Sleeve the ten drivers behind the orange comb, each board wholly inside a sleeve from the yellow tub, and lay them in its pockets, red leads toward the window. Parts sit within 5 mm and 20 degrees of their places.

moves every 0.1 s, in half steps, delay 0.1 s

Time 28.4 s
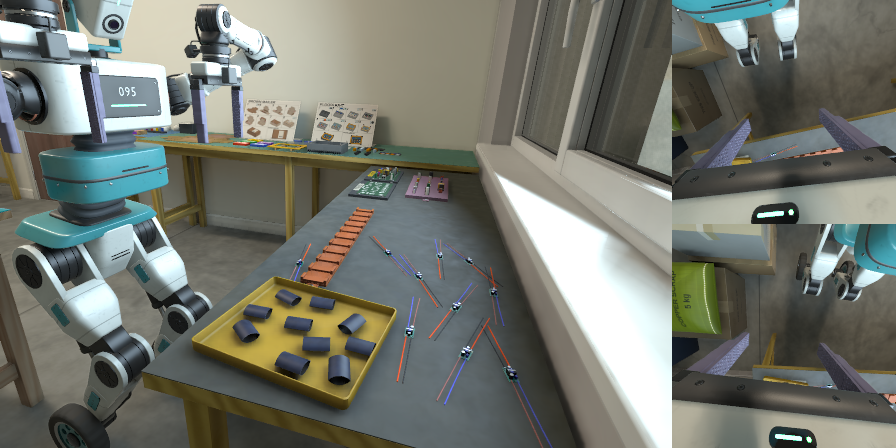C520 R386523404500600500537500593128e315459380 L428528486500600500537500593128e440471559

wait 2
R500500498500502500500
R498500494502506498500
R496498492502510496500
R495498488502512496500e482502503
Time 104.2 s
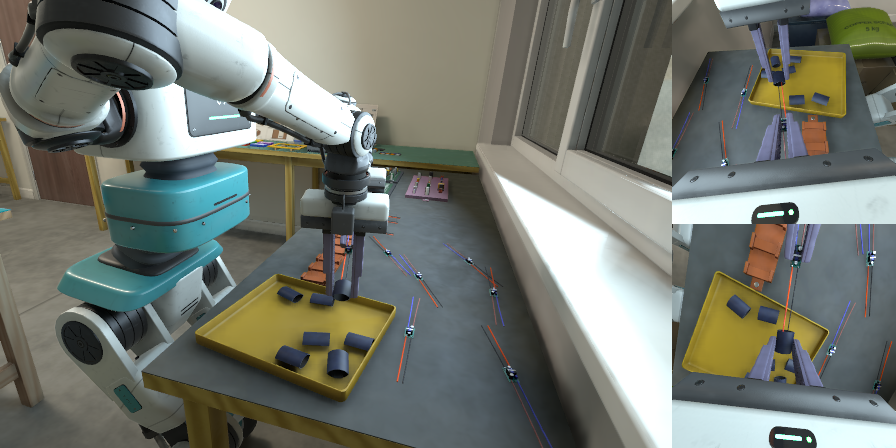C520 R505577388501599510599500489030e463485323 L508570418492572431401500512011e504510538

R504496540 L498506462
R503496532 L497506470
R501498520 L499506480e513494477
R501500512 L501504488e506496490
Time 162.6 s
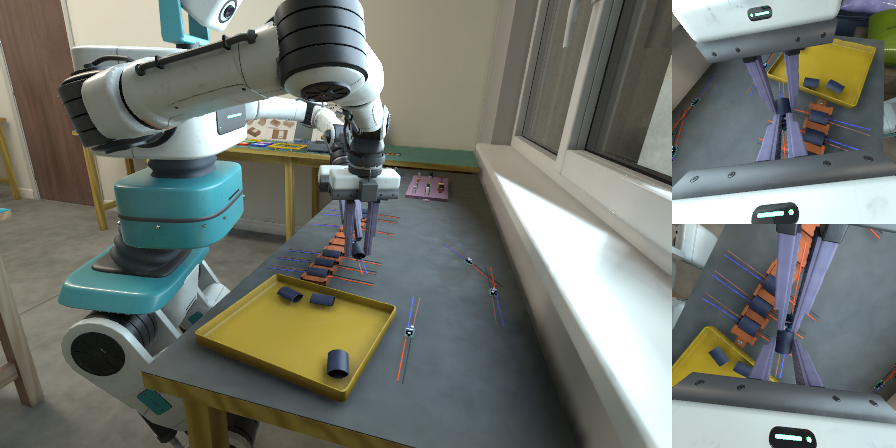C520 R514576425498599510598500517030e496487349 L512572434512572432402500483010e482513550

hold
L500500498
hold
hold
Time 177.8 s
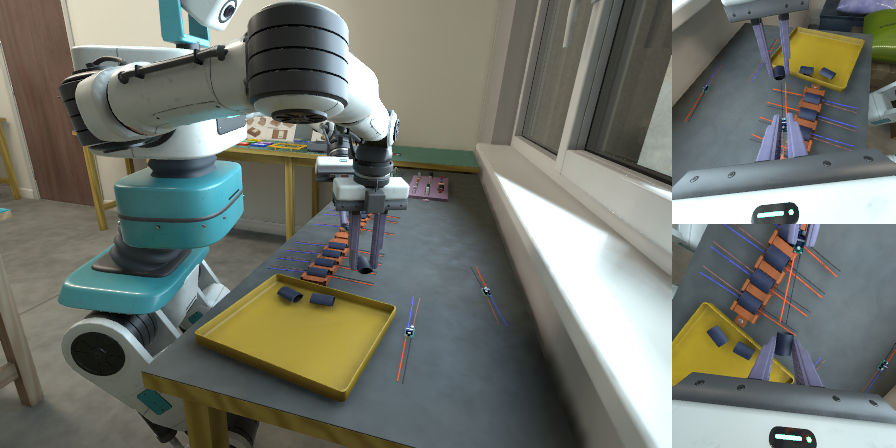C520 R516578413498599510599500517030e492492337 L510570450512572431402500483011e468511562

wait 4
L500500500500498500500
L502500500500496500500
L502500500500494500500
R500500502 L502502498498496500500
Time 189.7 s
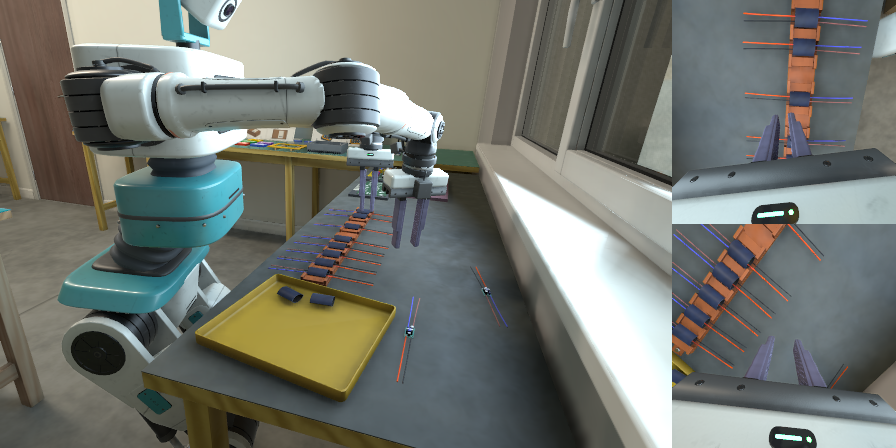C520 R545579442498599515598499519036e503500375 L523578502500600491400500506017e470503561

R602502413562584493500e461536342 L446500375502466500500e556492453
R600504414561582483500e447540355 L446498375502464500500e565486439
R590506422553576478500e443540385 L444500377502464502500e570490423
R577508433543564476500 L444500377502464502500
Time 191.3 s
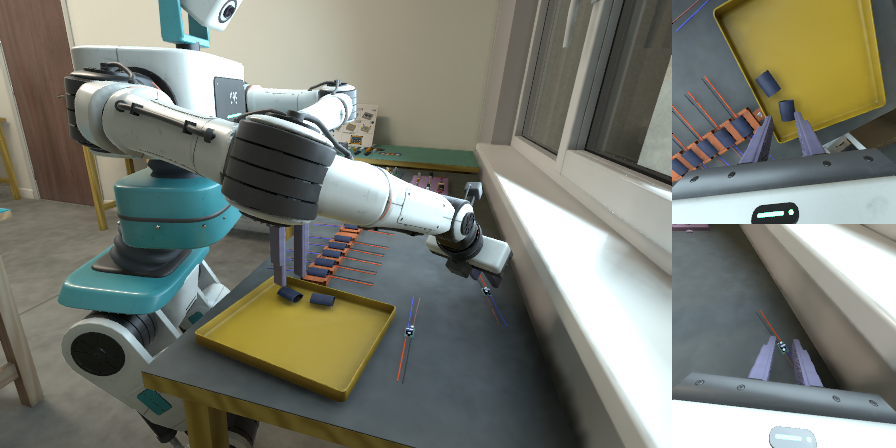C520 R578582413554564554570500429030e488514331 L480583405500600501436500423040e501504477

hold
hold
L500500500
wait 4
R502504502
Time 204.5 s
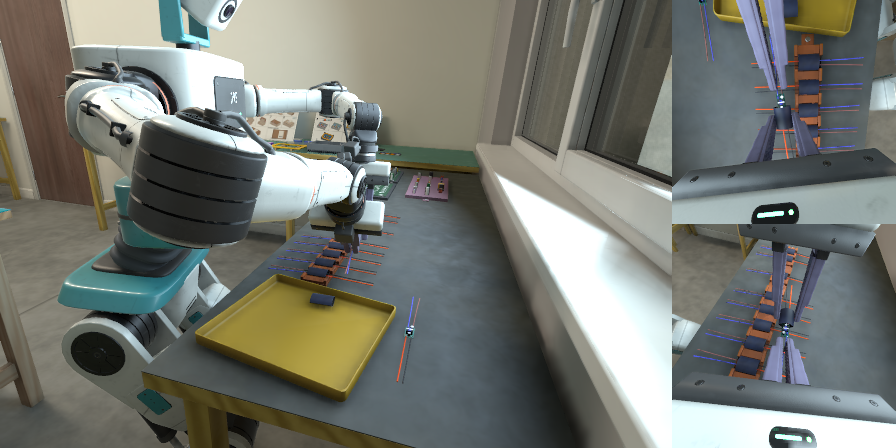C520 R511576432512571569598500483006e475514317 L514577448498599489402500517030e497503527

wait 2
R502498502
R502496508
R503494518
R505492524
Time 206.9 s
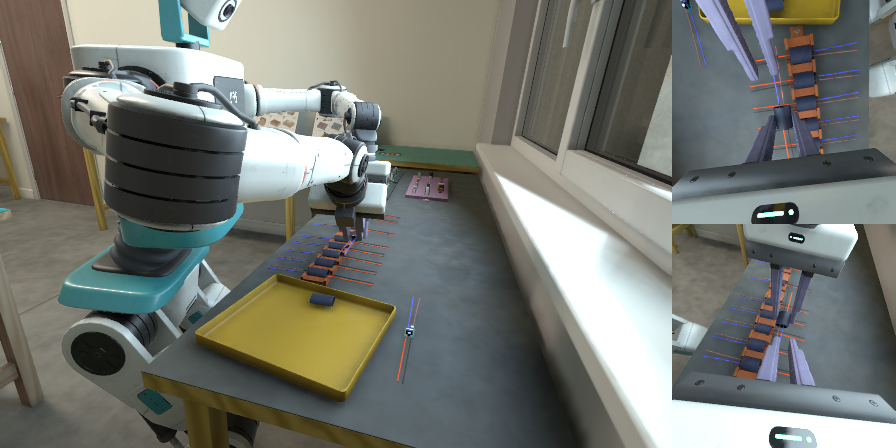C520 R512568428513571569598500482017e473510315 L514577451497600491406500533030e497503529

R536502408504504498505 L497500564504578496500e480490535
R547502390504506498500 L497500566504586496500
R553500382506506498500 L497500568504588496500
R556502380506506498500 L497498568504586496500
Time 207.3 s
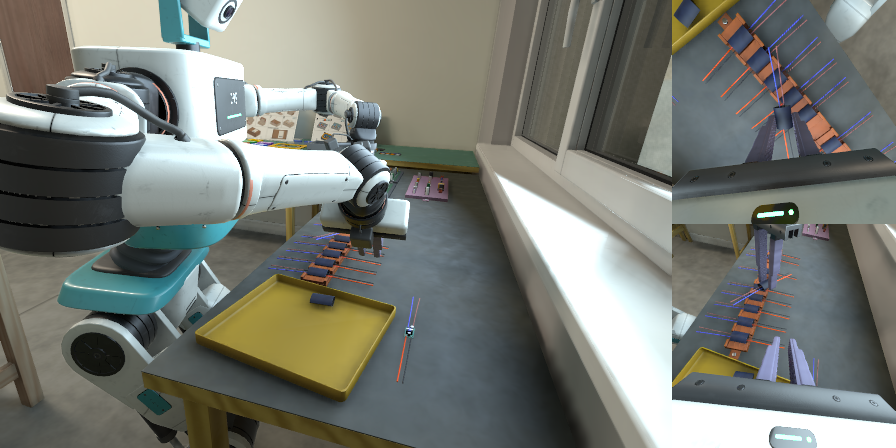C520 R520568406516568571597500478017e459511306 L513577465496600496441501581030e492502537

R551508386506506498500 L497502568502584496500
R545524402504506498500 L499506564502580496500
R536542422502506498500 L497512556502574496500
R524556447502504500500e506508502 L498522544500558496500e472502533
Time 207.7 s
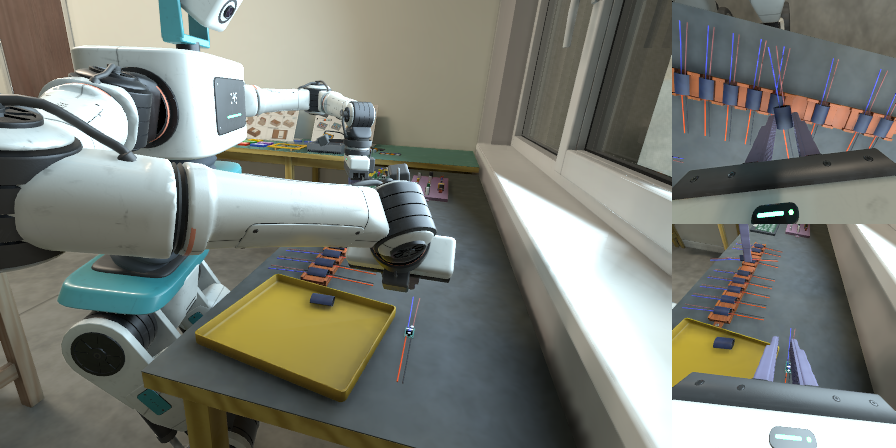C520 R531571383520565573596500473022e450512303 L513578479498600500499500600030e485503547

R513558469 L499530532500542496500
R507544486 L501528520500526498500
R502528496 L500524510502512500500
L500514504
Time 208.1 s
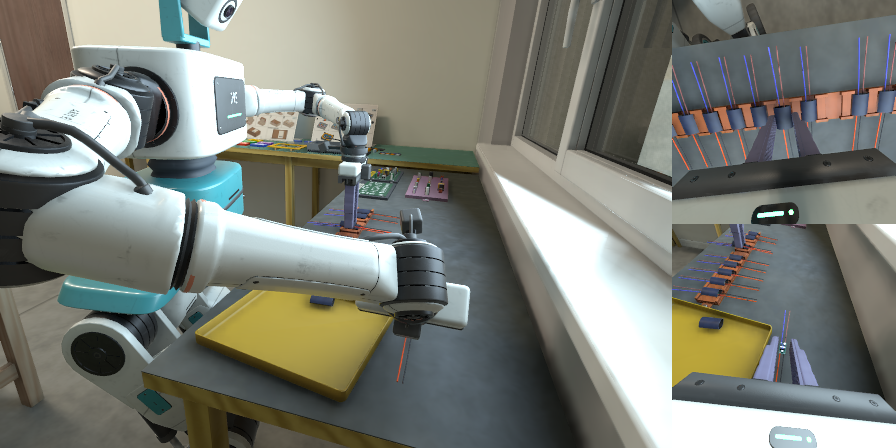C520 R533582377521564574596501472022e452514304 L512583486500600500527500596030e480504552

R500502500 L500506500500500500500
hold
hold
hold
hold
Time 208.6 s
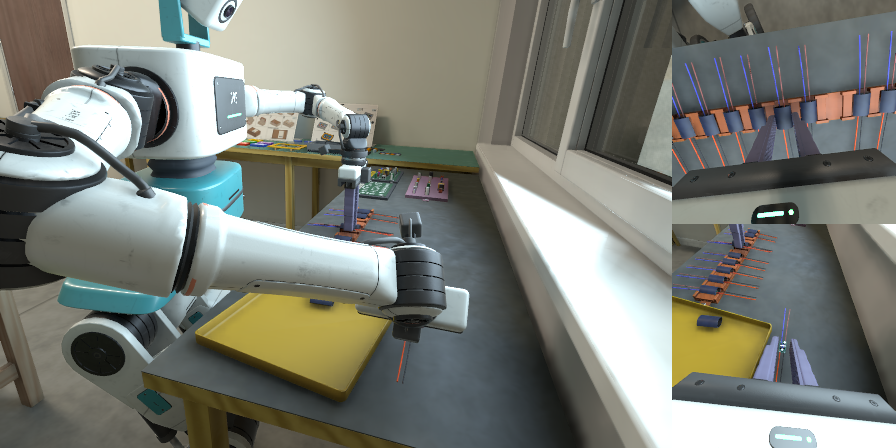C520 R533582377521564574596500472022e452515304 L512585486500600500527500596030e480505552

hold
R502504504 L500502500
R502510508 L500506500
R503520514500502500500 L500512498
R505524518 L500516498500502500500
R503522514500502500500 L500516500
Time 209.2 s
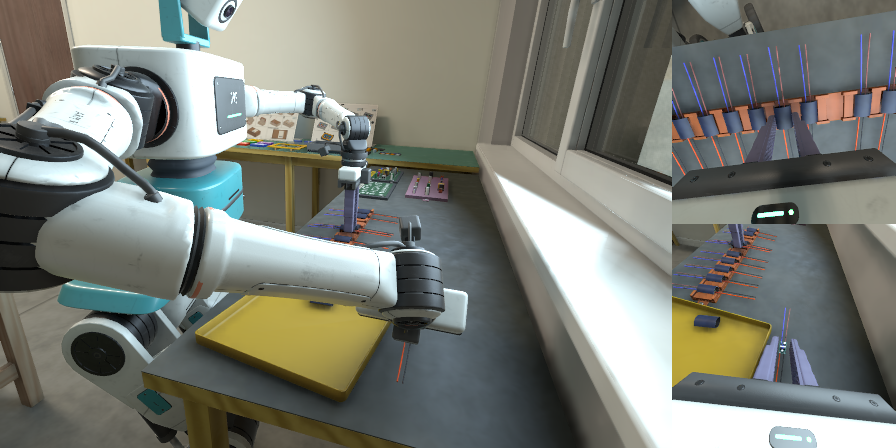C520 R534585378522564573596500472022e453516304 L512586486500600500527500596030e480506552

R502518506 L500512500
R500510502
R500504500
L500500500
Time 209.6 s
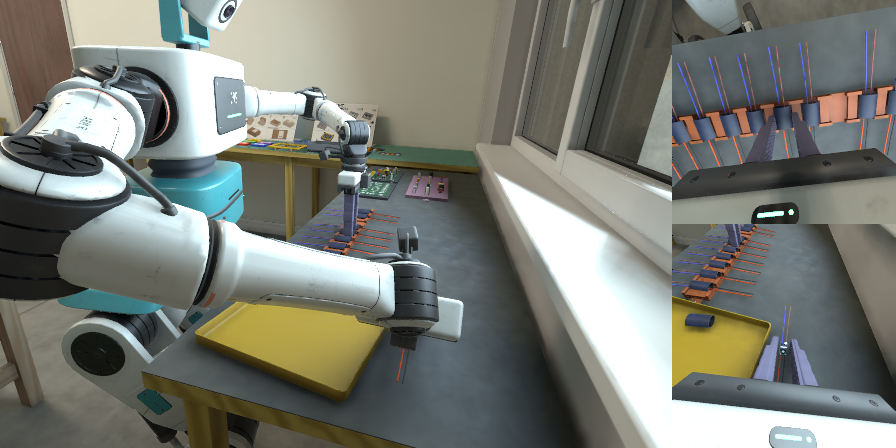C520 R534588380522564573596500471022e454517305 L512589486500600500528500596030e481507552

R500500500500500500487 L500500500500500500506
hold
hold
hold
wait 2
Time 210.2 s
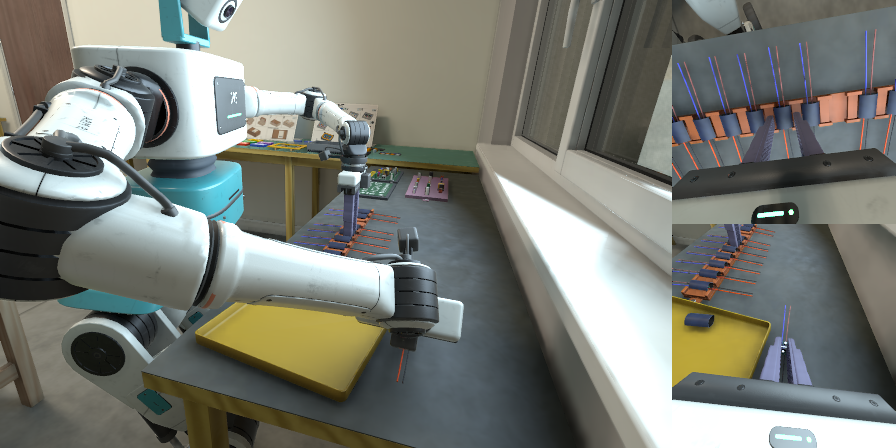C520 R534589380522564573596500471010e455517305 L512589486500600500528500596036e481507552

hold
R500500500500500500497
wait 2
R500492500 L500494500
R500480500 L500488500
R500458500 L500476500
R500440500 L498466496500496500500
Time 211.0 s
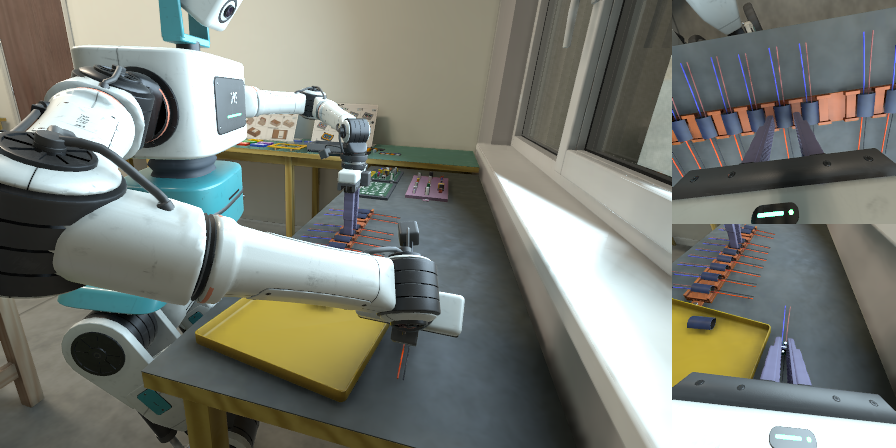C520 R534586380522564573596500471010e454517305 L512587485500600500528500596036e480507552

R494432504498496500500 L497470484500484500500
R486438509494492502500 L495480470500468500500
R479456517490488504500 L490490448500444500500
R473476523488486503500 L485498427500424500500
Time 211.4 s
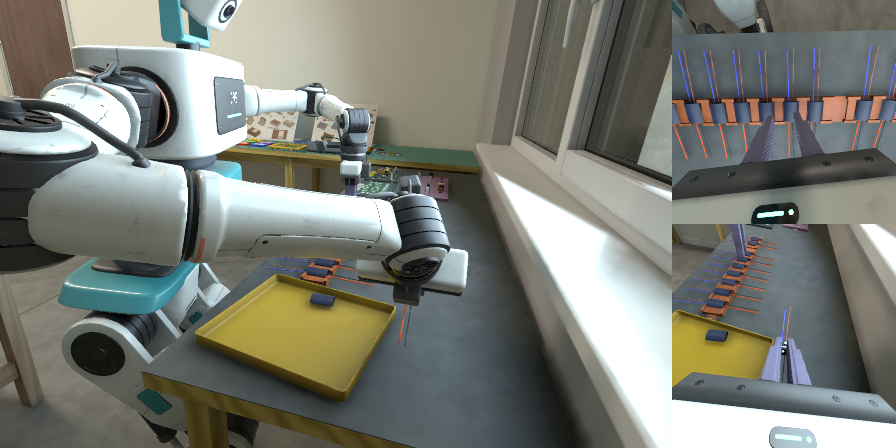C520 R532572382519567572597500474010e452512303 L512581481500600500510500600036e482504550

R475490519490488502500 L484500415500412500500e549498436
R481498511494492502500 L484500411500404500500e547498432
R490500506498494502500 L482500409498402500500e543504428
L484500409498404500500e540506422
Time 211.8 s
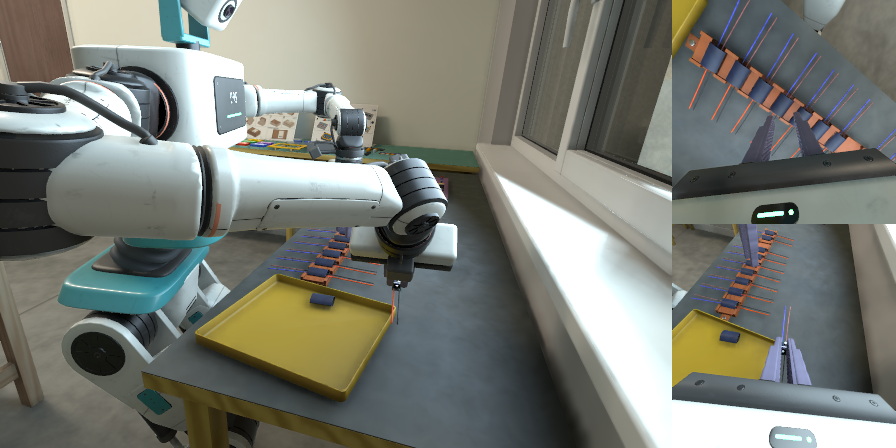C520 R527570385513572568598500482010e453510304 L508581462500600501446499584036e492504537

R502498502 L484500409500404500500e536502420
L482500409500402500500
L482500411498402498500
L482500411498402498500
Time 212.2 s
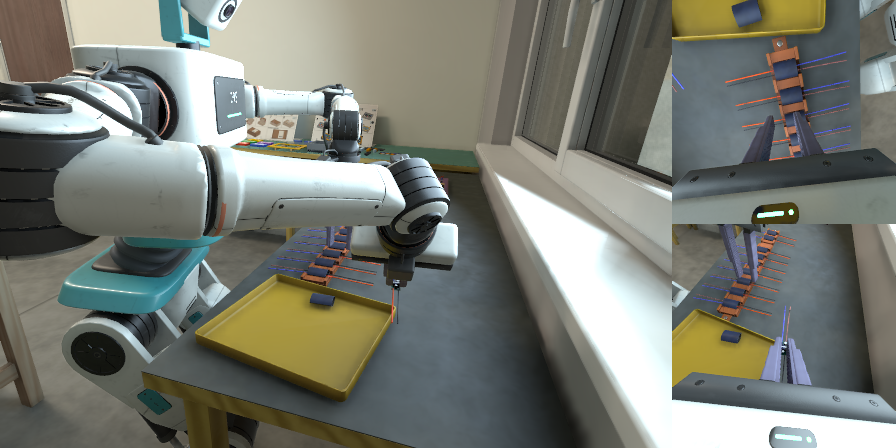C520 R528570386512572569599500483010e454510304 L504581442500600501403499526036e501505518

L482502409498404500500
L482504409498404500500
L484504411498402500500
L484506411498404498500
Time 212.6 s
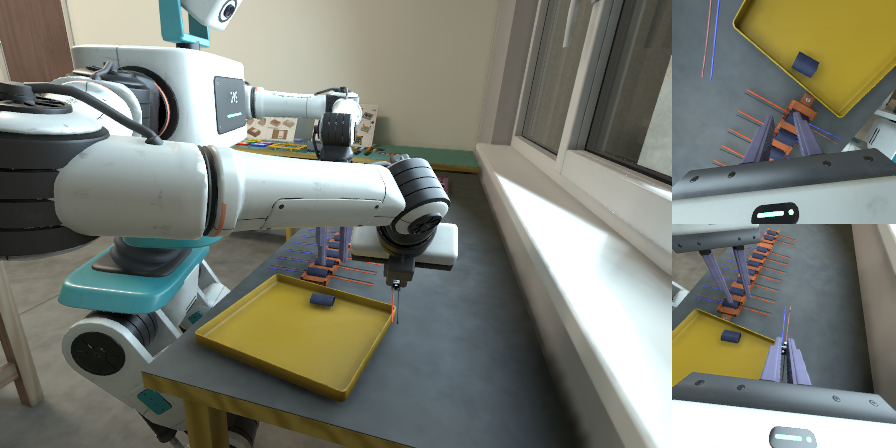C520 R528570386512572569599500483010e454510304 L500582422500600500411500455036e504507499

L484506415500410498500
L485506423500418500500
L489504437498434500500
L492504456498450498500
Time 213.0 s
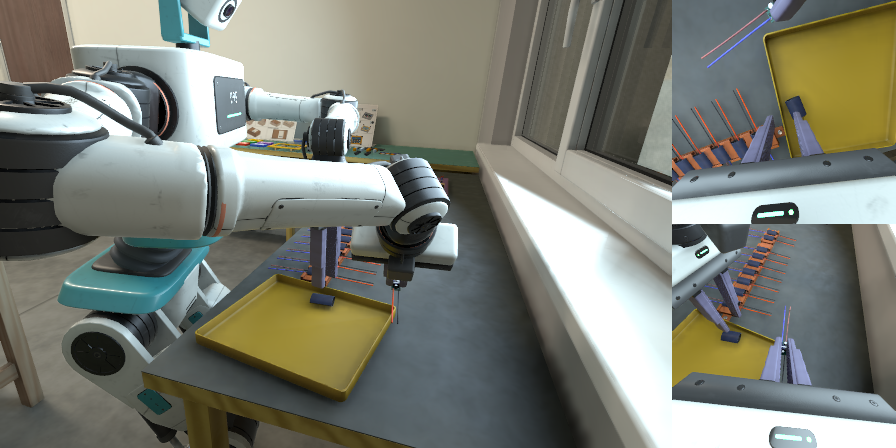C520 R528570385512572569599500483010e454510304 L497583404499600501457500410036e502509480

L495502474498470498500
L497502486498484500500
hold
hold
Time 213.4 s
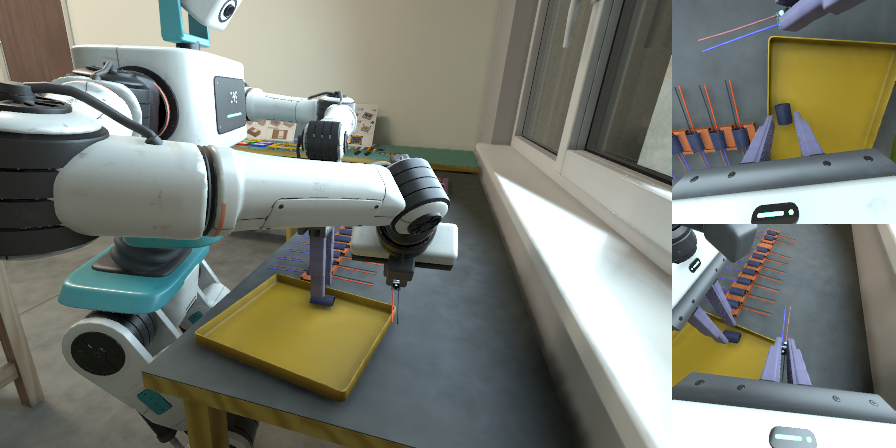C520 R528570386512572569599500483010e454510304 L496583399500600500476500403036e500510474

hold
hold
hold
L500500500500500500484
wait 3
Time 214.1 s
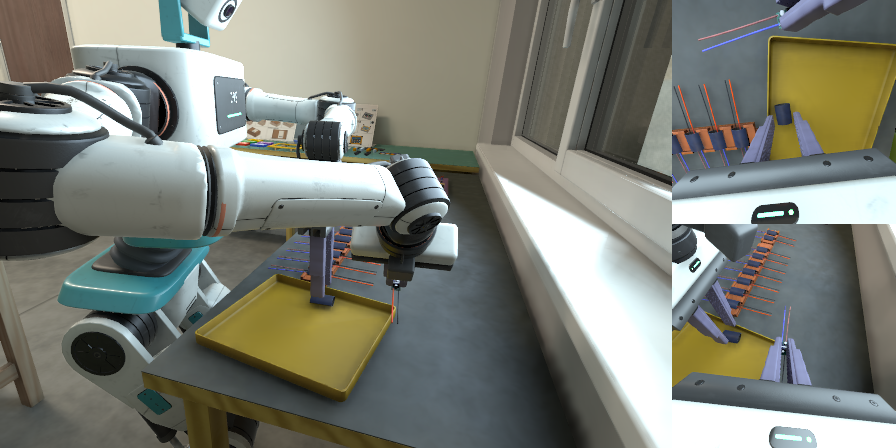C520 R528570386512572569599500483010e454510304 L496583399500600500476500403036e500510474

hold
hold
L502502500
L502504500
L502508500
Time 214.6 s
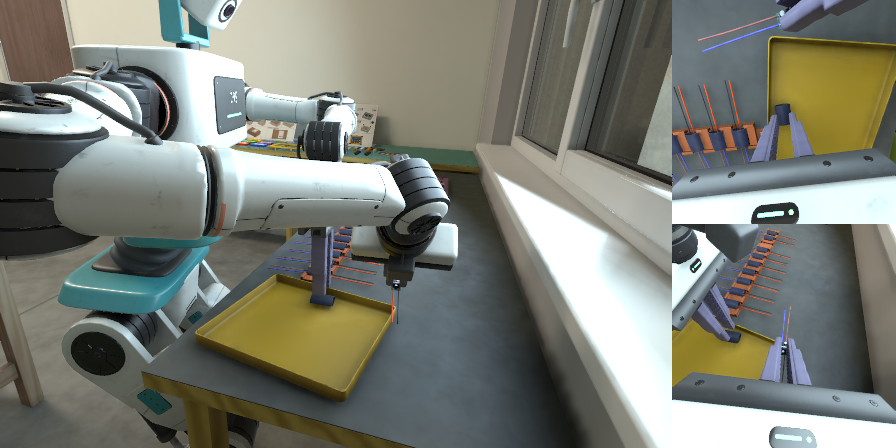C520 R528570386512572569599500483010e454510304 L496584399500600500476500403020e500510474

L504514500
L504516498
L502514500
L502510500
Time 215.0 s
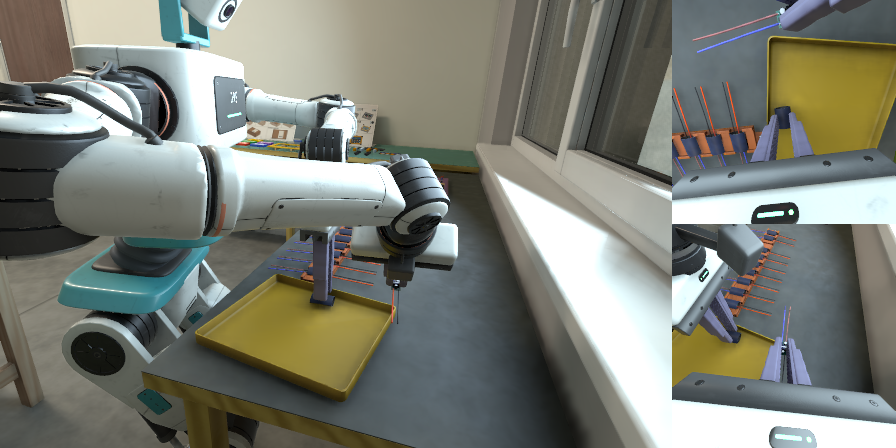C520 R528570386512572569599500483010e454510304 L497586399500600500476500403020e500512474

hold
hold
L496500496
L496500494
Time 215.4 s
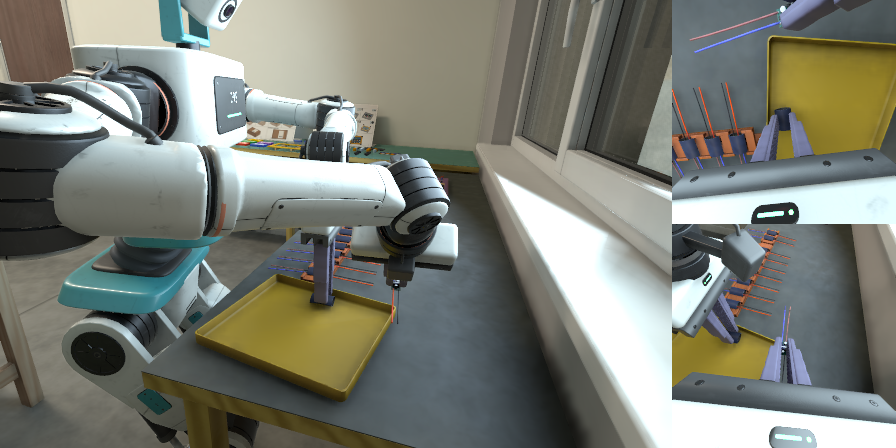C520 R528570386512572569599500483010e454510304 L497587399500600500476500403020e500512474

L496500494
L496500496
hold
L500500498500500500517
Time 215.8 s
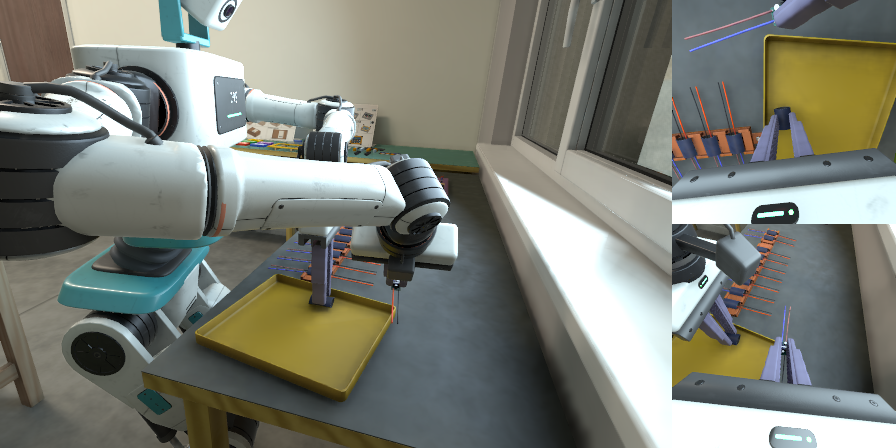C520 R528570386512572569599500483010e454510304 L496587398500600500476500403020e499512473

hold
hold
hold
hold
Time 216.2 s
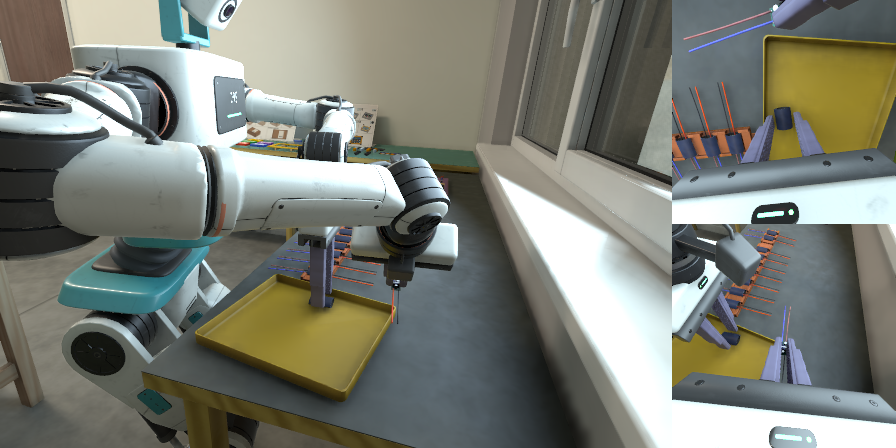C520 R528570386512572569599500483010e454510304 L496587397500600500476500403037e499512472

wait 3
L498502500
hold
L496506502
L494508502
L496508502
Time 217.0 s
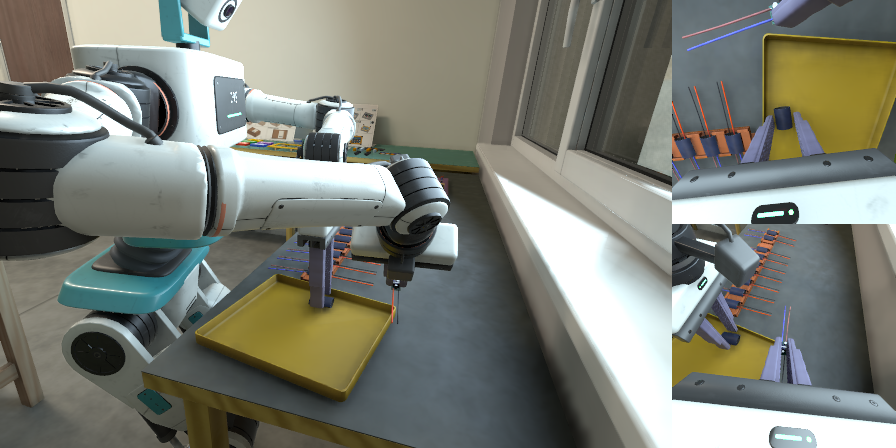C520 R528570386512572569599500483010e454510304 L496588398500600500476500403037e499513472

L498506500
hold
hold
L500500500500502500491
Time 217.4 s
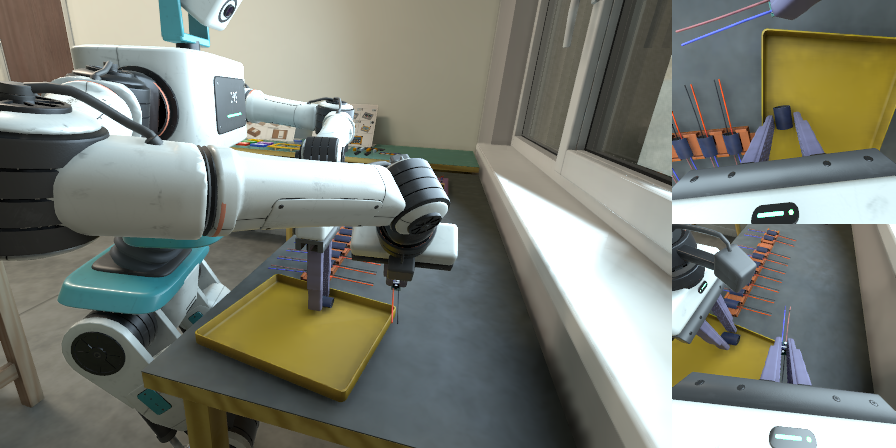C520 R528570386512572569599500483010e454510304 L495589398500600500476500403037e499513472

hold
hold
hold
hold
